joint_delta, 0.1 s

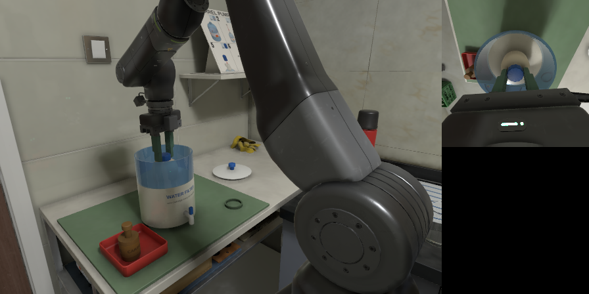R joints -9 39 77 0 63 -14, 599 20 200, 0 0 -100, 39 -92 0, 34. Torso joints 434. Camera -67 288 439, 78 -54 -30, -57 -82 -1

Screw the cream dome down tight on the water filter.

R499501500499500771466
